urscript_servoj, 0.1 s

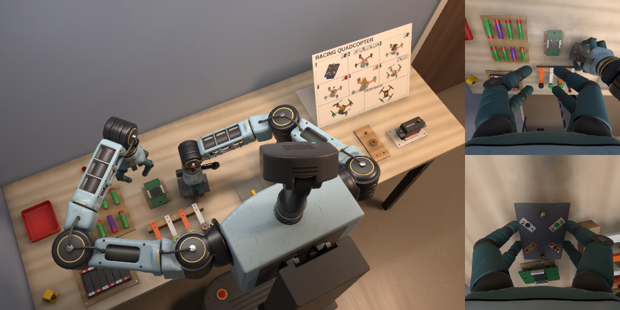R joints 77 -7 -106 69 -97 72 92, 413 106 35, 0 0 -100, -97 22 0, 67, tips 19 -41 131, 19 41 131, -19 41 131, -19 -41 131. L joints 90 67 -78 114 -85 102 -42, 425 280 269, 0 0 -100, 0 -100 0, 31, tips 19 24 131, 19 -23 131, -19 -23 131, -19 24 131. Torso joints 733. Base. Camera -225 320 1477, 42 -24 -88, -44 -90 3
servoj([1.3486, -0.1297, -1.8546, 1.2028, -1.6921, 1.2571, 1.6088]) # right
rq_move(103) # right
set_thumb([0.019, -0.041, 0.131]) # right
set_index([0.019, 0.041, 0.131]) # right
set_middle([-0.019, 0.041, 0.131]) # right
set_ring([-0.019, -0.041, 0.131]) # right
servoj([1.5770, 1.1767, -1.3528, 1.9978, -1.4767, 1.7737, -0.7405]) # left
rq_move(184) # left
set_thumb([0.019, 0.024, 0.131]) # left
set_index([0.019, -0.023, 0.131]) # left
set_middle([-0.019, -0.023, 0.131]) # left
set_ring([-0.019, 0.024, 0.131]) # left
set_torso([0.733])
set_base([0.000, 0.000, 0.0000])

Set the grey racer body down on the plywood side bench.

servoj([1.3605, -0.0991, -1.8452, 1.1853, -1.6753, 1.2613, 1.5030]) # right
rq_move(136) # right
set_thumb([0.019, -0.030, 0.130]) # right
set_index([0.019, 0.023, 0.129]) # right
set_middle([-0.019, 0.024, 0.129]) # right
set_ring([-0.019, -0.024, 0.129]) # right
set_index([0.019, -0.024, 0.131]) # left
set_middle([-0.019, -0.024, 0.131]) # left
